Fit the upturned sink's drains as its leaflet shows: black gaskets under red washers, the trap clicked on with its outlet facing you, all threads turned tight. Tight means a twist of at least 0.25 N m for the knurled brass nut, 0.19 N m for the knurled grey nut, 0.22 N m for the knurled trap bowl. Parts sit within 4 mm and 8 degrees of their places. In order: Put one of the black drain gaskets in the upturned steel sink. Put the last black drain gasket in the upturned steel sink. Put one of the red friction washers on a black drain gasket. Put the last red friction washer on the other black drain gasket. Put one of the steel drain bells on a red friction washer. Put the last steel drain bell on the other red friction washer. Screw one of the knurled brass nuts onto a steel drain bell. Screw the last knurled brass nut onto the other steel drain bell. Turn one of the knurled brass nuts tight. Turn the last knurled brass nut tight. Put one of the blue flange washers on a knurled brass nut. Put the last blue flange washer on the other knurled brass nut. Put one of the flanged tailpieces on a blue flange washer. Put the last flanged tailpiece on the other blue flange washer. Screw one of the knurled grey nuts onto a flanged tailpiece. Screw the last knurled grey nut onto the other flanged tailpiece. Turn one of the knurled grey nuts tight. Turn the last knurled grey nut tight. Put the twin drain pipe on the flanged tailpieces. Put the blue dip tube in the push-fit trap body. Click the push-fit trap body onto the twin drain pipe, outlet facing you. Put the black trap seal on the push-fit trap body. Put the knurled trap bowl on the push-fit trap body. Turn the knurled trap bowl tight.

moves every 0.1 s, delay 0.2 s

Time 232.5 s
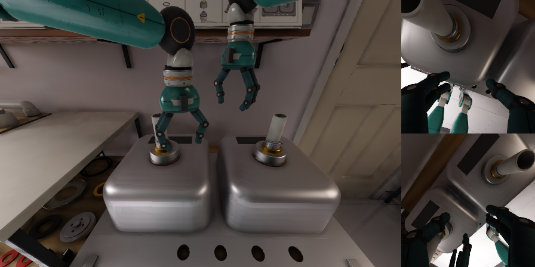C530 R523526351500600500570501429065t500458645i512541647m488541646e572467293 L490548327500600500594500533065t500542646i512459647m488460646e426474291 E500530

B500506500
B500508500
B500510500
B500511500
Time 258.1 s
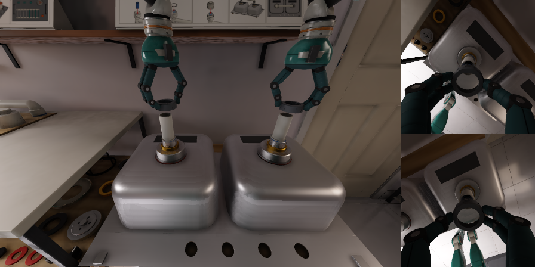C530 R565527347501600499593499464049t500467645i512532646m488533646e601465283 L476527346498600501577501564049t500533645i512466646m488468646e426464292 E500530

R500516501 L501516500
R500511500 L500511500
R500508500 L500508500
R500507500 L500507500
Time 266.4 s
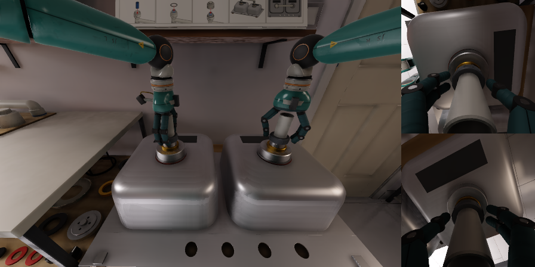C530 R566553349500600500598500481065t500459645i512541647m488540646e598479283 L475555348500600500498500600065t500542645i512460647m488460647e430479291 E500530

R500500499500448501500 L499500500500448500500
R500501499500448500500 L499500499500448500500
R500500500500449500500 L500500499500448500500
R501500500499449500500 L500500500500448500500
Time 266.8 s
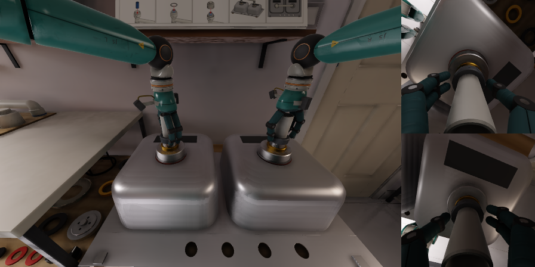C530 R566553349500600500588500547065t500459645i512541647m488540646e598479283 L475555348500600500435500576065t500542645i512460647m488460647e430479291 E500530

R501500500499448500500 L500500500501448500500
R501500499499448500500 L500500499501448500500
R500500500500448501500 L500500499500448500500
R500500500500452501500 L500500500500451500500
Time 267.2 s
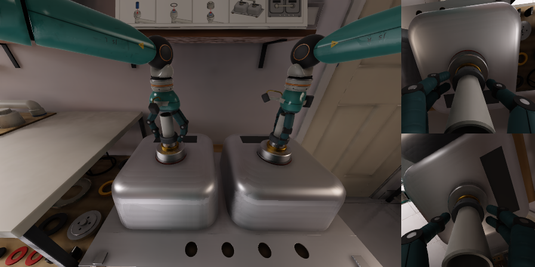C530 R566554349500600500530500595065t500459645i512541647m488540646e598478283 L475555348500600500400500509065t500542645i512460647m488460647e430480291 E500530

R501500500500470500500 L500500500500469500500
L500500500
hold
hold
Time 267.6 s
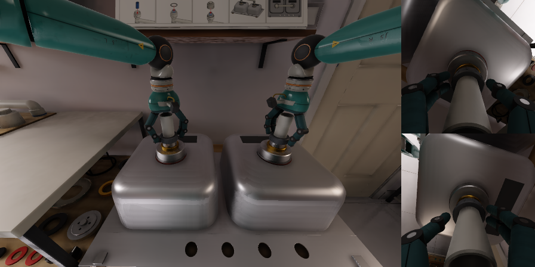C530 R566553348500600500466500594065t500459645i512541647m488540646e599478283 L475555348500600500416499445065t500542645i512460647m488460647e429480291 E500530

hold
hold
R499500500
hold
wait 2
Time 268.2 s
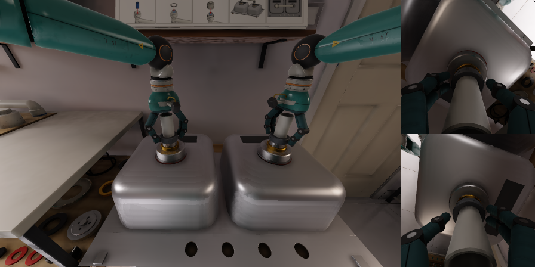C530 R566553349500600500466500594065t500459645i512541647m488540646e598478283 L475555348500600499416499445065t500542645i512460647m488460647e429480291 E500530

Rt500505500i500495500m500495500 Lt500495500i500505500m500505500
hold
Rt500505500i500495500m500495500 Lt500495500i500505500m500505500
Rt500505500i500495500m500495500 Lt500495500i500505500m500505500
Rt500505500i500495500m500495500 Lt500495500i500505500m500505500
Rt500505500i500495500m500495500 Lt500499500i500505500m500505500
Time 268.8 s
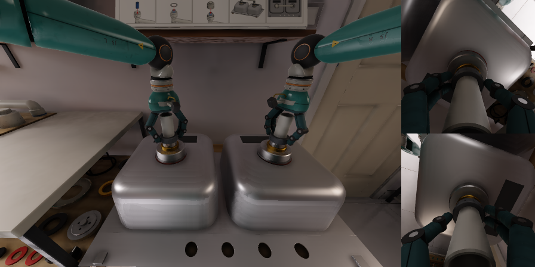C530 R566553349500600500466500594054t500464645i512536647m488535646e598478283 L475555348500600500416499445054t500537646i512465647m488465647e429480291 E500530

Rt500504499i500496499m500497499 Lt500499500i500501500m500501500
Rt500513497i500490498m500491498 Lt500491499i500506499m500506499
Rt500521494i500484496m500484496 Lt500482496i500512497m500513497
Rt500522494i500483496m500483497 Lt500476493i500517496m500518496
R500500500500512500500t500523494i500482496m500482497 L500500500500512500500i500517496
R499500500500534500500t500522494 L500500500500534500500t500477494i500518496m500519496
R499500500500550500500 L500499501500550500500
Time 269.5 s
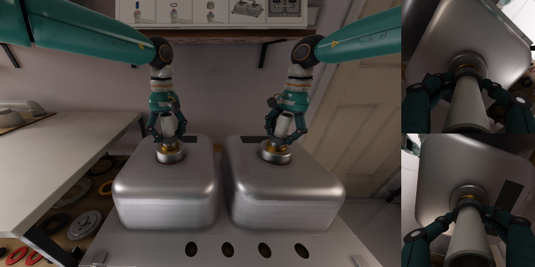C530 R566554348500600500466500594049t500467645i512534646m488533646e598478283 L475555348500600499416499445049t500534645i512468647m488467646e429480291 E500530

R499500500500555500500 L501499501500555500500
R499500500500556500500 L501500501500556500500
R499500501501556499500 L502500501499556500500
R499500501501556499500 L502500501499556500500
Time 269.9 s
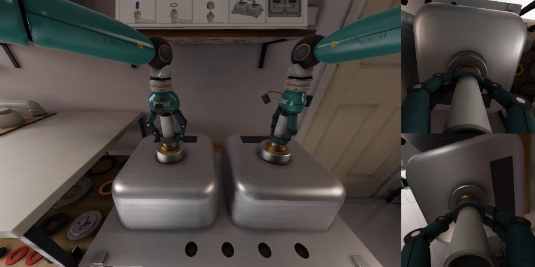C530 R566554348500600500530500596049t500467645i512533646m488533646e598479283 L475555348500600500400500507049t500534645i512469647m488467647e429480291 E500530

R500500502500556500500 L503500501500556500500
R500500502500555500500 L503500501500556500500
R500500502501556500500 L504500500499556500500
R501500502501556499500 L505500500499556500500
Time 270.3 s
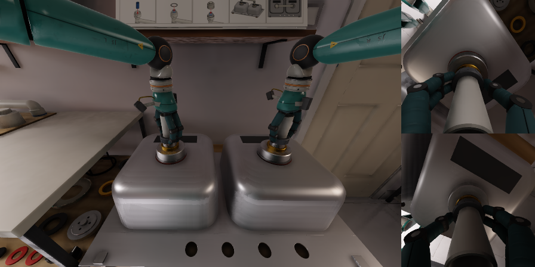C530 R565554348500600499595500532049t500467645i512533646m488533647e598479283 L474555348499600500447500585049t500534646i512469647m488467647e430479291 E500530

R501500502501556499500 L505500500499556499500
R501500502501556499500 L505500499499556499500
R502500502501556499500 L505500498499557500500
R502500502501555499500 L505500498499557500500
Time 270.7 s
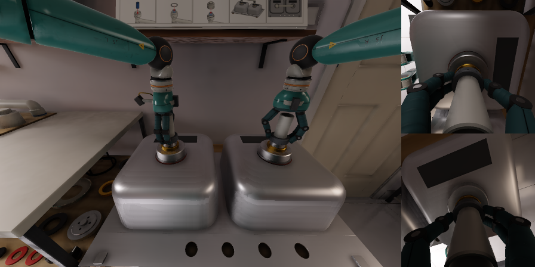C530 R565554349500600499592500460049t500467645i512533647m488533647e598480283 L474555349499600500517500599049t500534645i512468647m488467647e430479291 E500530

R502500501501556499500 L505500497499556500500
R503500501501556500500 L505500496499556500500
R503500501500556500500 L504500496499556500500
R503500500500556499500 L504500496498556500500
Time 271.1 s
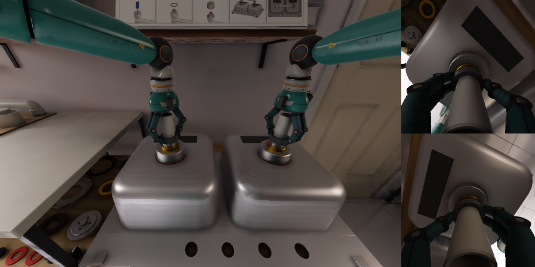C530 R565554349500600500522500402049t500467645i512533647m488533647e598481282 L475555349499600501590500544049t500534645i512468647m488467647e430479291 E500530

R503500500500556499500 L503500496498556500500
R503500500500556499500 L502500495499556500500
R503500499500556499500 L501500495499556500500
R502500499501556499500 L501500496499556501500
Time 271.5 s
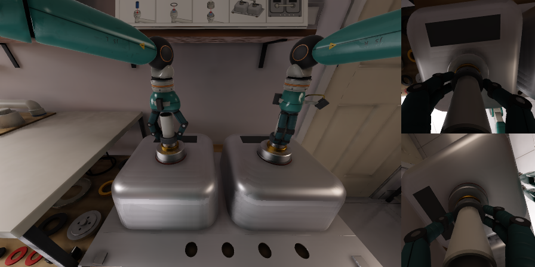C530 R565554349500600500451500413049t500467645i512534647m488533647e598481282 L475555348500600500596500473049t500533645i512468647m488467647e431479291 E500530

R502500499501556499500e502498500 L500500496499556501500
R502500498500556500500 L500500497499556501500
R501500498500556500500 L499500497499556500500
R501500498500556499500 L499500498499556500500
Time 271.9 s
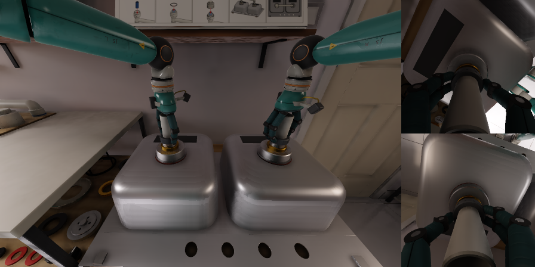C530 R566554349500600500403500478049t500467645i512534647m488533647e598481282 L476555348500600500544500410049t500533646i512467647m488466647e430478291 E500530

R500500499500556499500 L499500498500556500500
R500500499500543500500 L499500499500543500500
R500500499500521500500 L499500500500521500500
hold
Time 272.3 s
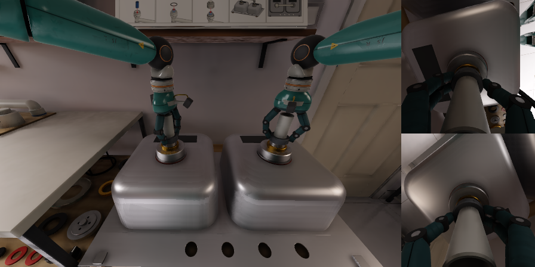C530 R566554349500600500423500564049t500467645i512533647m488533647e599482282 L475555348500600500455500411049t500533646i512468647m488466647e429478292 E500530

hold
Rt500517496i500486497m500486497 Lt500483496i500514497m500515497
R500500500500499500500t500506499i500495499m500495499 L500499500500499501500t500494499i500505499m500505499
R500500500500498500500t500499500i500501500m500501500 L500499500500498501500t500501500i500499500m500499500
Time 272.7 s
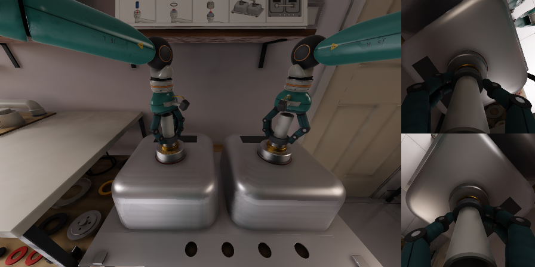C530 R566554349500600500430500572049t500467645i512534647m488533647e599482282 L475555348500600500446500416049t500533646i512468647m488466647e429478292 E500530

R500500500499494500500t500498500i500502500m500502500 L500500500500494500500t500502500i500498500m500498500
R500500500499475500500t500497500i500503500m500503500 L500500500500475499500t500503500i500497500m500497500
R500500500500455500500t500496500i500504500m500504500 L500500500500456500500t500504500i500496500m500496500
R500500500500447500500t500493500i500505500m500506500 L501500500500447500500t500506500i500494500m500494500
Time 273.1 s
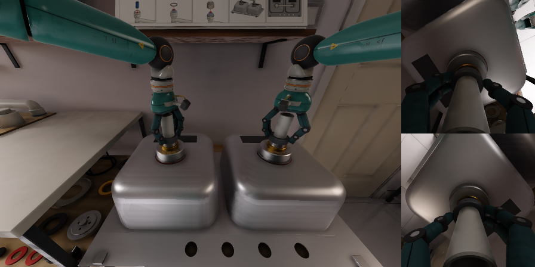C530 R566554349500600500419500559054t500464645i512536647m488536647e598482282 L475555348500600500462500408054t500536646i512465647m488464647e430478292 E500530

R500500501500445500500t500495500m500504500 L501500499501445500500i500495500
R500500501500445500500i500502500 L501500500501444500500m500498500
R500500501499445500500 L500500500500444500500
R500500500499444500500 L501500500500445500500
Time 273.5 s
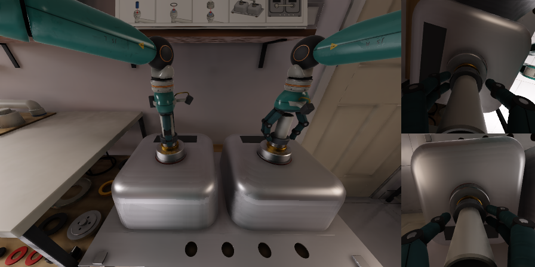C530 R566554349500600500400500492064t500459645i512540647m488540647e598481282 L475555347500600500531500405064t500541646i512460647m488459647e430478292 E500530

R499500500499444501500 L501500501501445500500
R500499501500445501500 L500500501501445500500m500501500
R499500501500445500500 L500500500500444500500
R499500500500444500500 L500500500500444500500
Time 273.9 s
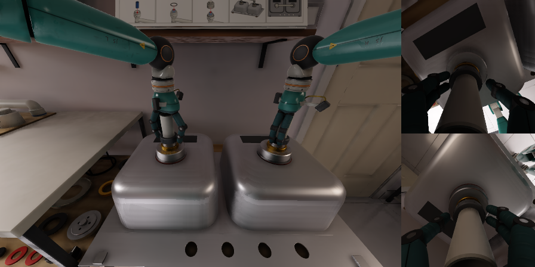C530 R566554349500600500439500421065t500459645i512540647m488540647e598481283 L476555348500600500591500459065t500541646i512460647m488459647e430479292 E500530

R499500500500444500500 L500500501501445500500
R500500500500445500500 L500500501501445500500
R499500500499445500500 L500500500500445500500
R499500500499445501500 L499500500500445500500
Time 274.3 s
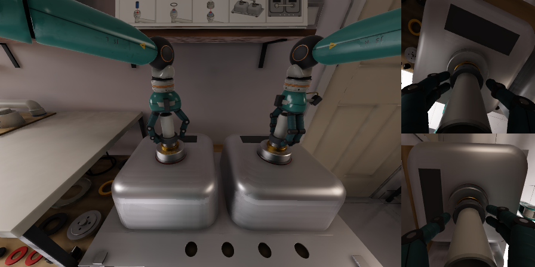C530 R566554349500600500518500402065t500459645i512540647m488540647e598480283 L476555348500600500592500540065t500541646i512460647m488459647e430479292 E500530

R500500499499444501500 L499500501501444500500
R501500499500444500500 L499500500501444500500
R500500499500445500500 L500500500500445500500
R499500500500445500500 L499500500500445500500
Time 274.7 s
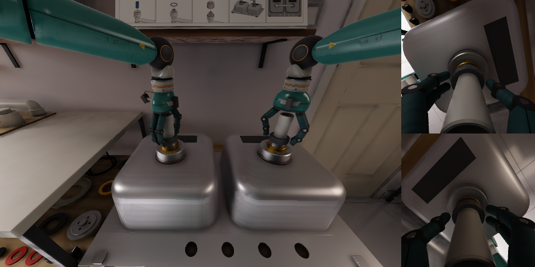C530 R566554349500600500590500456065t500459645i512540647m488540647e598479283 L475555348500600500522500598065t500541646i512460647m488459647e430479291 E500530

R500500500500445501500 L500500499500445500500
R500500499499445501500 L499500499500445500500
R501500499499444500500 L499500500501444500500
R500500500500444500500 L499500500501444500500
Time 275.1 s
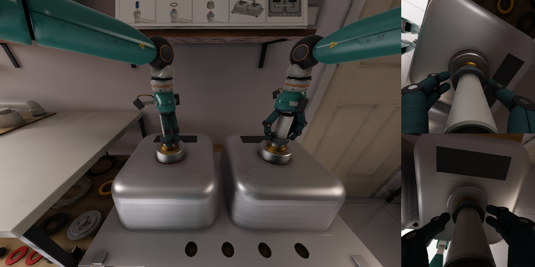C530 R565554349500600500596500527065t500459645i512540647m488540647e598479283 L475555348500600500452500588065t500541646i512460647m488459647e430480291 E500530

R500500500500445500500 L500500500500445500500
R501500499499445500500 L500500499500445500500
R501500499499445500500 L500500499500445500500
R501500500500445501500 L500500500501445500500
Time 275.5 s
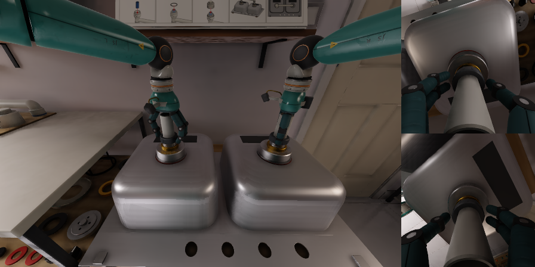C530 R565554349500600500545500589065t500459645i512540647m488540647e598479283 L475555348500600499403500523065t500541646i512460647m488459647e430480291 E500530

R500500501500448501500 L501500500501448500500
R500500500500467500500 L501500499500467500500
hold
hold
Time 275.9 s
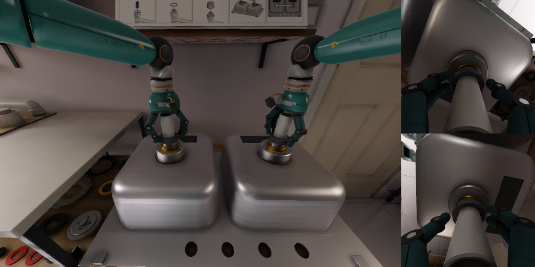C530 R566554348500600500467500595065t500459645i512540647m488540647e598478283 L475555348499600500415499447065t500541646i512460647m488459647e429480291 E500530

R500500500500500500500 L500500500500500500500
hold
Rt500504500i500496500m500496500 Lt500496500i500504500m500504500
Rt500505500i500495500m500495500 Lt500495500i500505500m500505500
Rt500505500i500495500m500495500 Lt500495500
Rt500505500i500495500m500495500 Lt500495500i500505500m500505500
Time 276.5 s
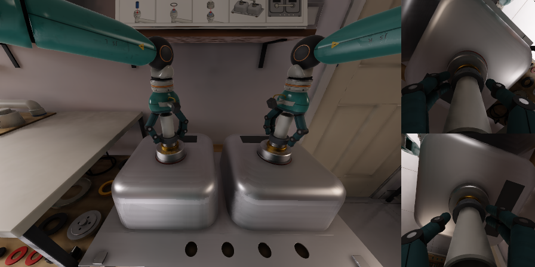C530 R566554348500600500466500594062t500460645i512539647m488539647e599478283 L475555347499600499416499445062t500540646i512461647m488461647e429481291 E500530

Rt500505500i500495500m500495500 Lt500495500i500505500m500505500
Rt500505500i500495500m500495500 Lt500495500i500505500m500506500
Ri500497499m500497499 Lt500500499i500506500m500501500
Rt500512497i500491498m500491498 Lt500499499i500501499m500501499
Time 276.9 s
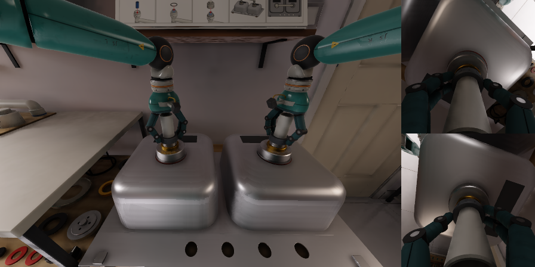C530 R566554348500600500466500594052t500465645i512534647m488535647e599478283 L475555347499600499416499446052t500535646i512467647m488465647e430481291 E500530

Rt500520495i500485497m500484497 Lt500490498i500506498m500508498
Rt500522493i500483496m500483496 Lt500481496i500512497m500514497
R501499500500504500500t500522494i500482496m500482496 L499500500500504500500t500475493i500517496m500518496
R500499500500523500500t500522494m500482496 L499500501500523500500t500477493m500518496
R500499500500544500500 L500500501500544500500i500517496m500519496
R500500501500554500500 L500499501500554500500
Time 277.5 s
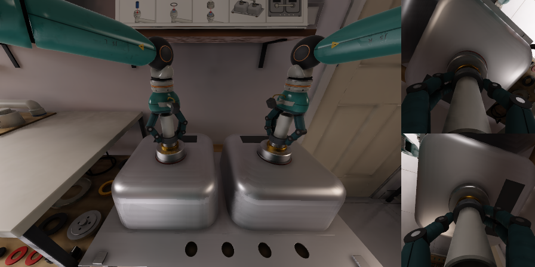C530 R566554348500600500480500598049t500467645i512533646m488533646e599478283 L475555347499600499409499458048t500533645i512469646m488467646e429481291 E500530

R500500501500555500500 L501499502500556500500
R500499501500555499500 L501500502500556500500
R500500501500556499500 L502499502499556500500
R500500501501556500500 L503499502499557500500
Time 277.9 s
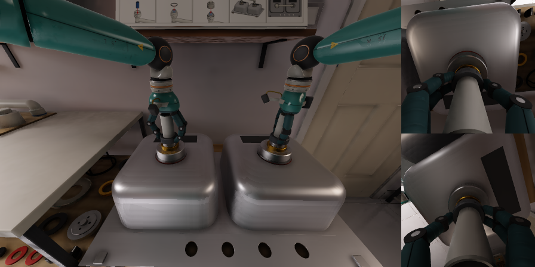C530 R566554348500600500557500582049t500467645i512533646m488533646e598479283 L474556348499600500407499537048t500533645i512469646m488467646e429480291 E500530

R500499501501556500500 L504499501500557499500
R500500501501556500500 L504499501500556499500
R501500501500556499500 L505500500500556499500
R501499501500555499500 L506499500500557500500
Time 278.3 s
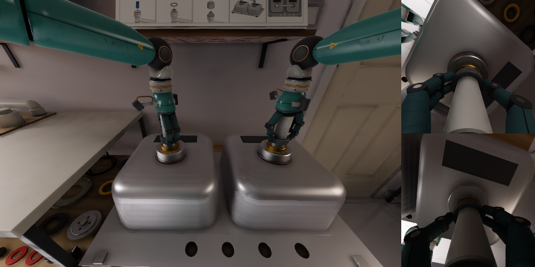C530 R565554349500600500598500522049t500467645i512533646m488533646e598479283 L474556348499600500456500590048t500533645i512469646m488467647e429480291 E500530

R501499501501556499500 L506499499499557500500
R501500501501556499500 L506499498499557500500
R501500501501555500500 L506499497499557499500
R502499501500555500500 L506500497499557499500
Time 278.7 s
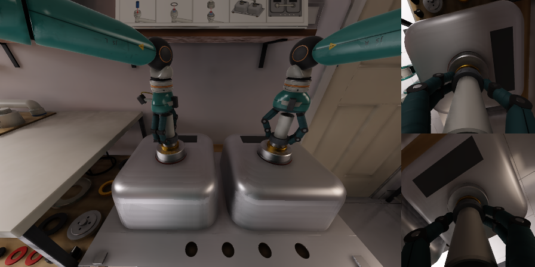C530 R565554349500600500582500442049t500467645i512533646m488533646e598480283 L474556349499600500537500593048t500533645i512469646m488467647e430479291 E500530

R502499501500556499500 L505500496499556500500
R502500501500556499500 L505499496499556500500
R502499500501556499500 L504499495498557500500
R502499500501556499500 L504500495499557500500
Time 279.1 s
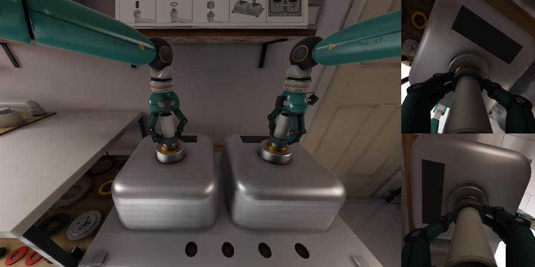C530 R565554349500600500502500400049t500467645i512533646m488534646e598481283 L475556349500600501597500525048t500533645i512469646m488467647e430479291 E500530

R502500500500556499500e499498500 L503500495499557500500
R502499499500555500500 L502499495499556501500
R502499499500555500500 L501499495499556501500
R501500499500556499500 L500499495499556500500
